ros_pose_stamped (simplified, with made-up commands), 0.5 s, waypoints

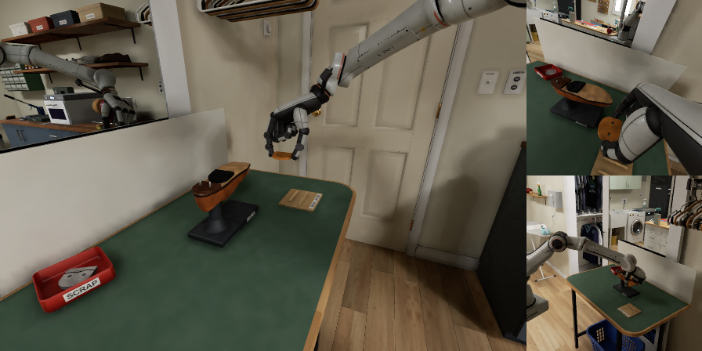R 614 -476 1045, 13 33 -94, 95 -30 2, 36, tips 22 27 176, 21 104 178, 9 64 89, -15 61 79, -31 60 72. Camera 558 251 1263, 15 -91 -38, -99 -15 -3
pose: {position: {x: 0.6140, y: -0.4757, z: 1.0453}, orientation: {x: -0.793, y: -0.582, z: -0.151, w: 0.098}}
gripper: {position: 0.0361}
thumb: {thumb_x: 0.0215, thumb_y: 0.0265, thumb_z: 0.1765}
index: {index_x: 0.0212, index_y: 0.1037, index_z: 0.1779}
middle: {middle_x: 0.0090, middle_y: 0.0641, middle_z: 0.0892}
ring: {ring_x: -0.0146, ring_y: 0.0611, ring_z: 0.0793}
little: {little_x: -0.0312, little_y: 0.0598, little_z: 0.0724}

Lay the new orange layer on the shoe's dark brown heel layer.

pose: {position: {x: 0.7434, y: -0.3626, z: 1.0657}, orientation: {x: -0.790, y: -0.586, z: -0.152, w: 0.097}}
gripper: {position: 0.0208}
thumb: {thumb_x: 0.0231, thumb_y: 0.0473, thumb_z: 0.1725}
index: {index_x: 0.0235, index_y: 0.0837, index_z: 0.1740}
middle: {middle_x: 0.0090, middle_y: 0.0642, middle_z: 0.0891}
ring: {ring_x: -0.0150, ring_y: 0.0616, ring_z: 0.0786}
little: {little_x: -0.0302, little_y: 0.0593, little_z: 0.0731}
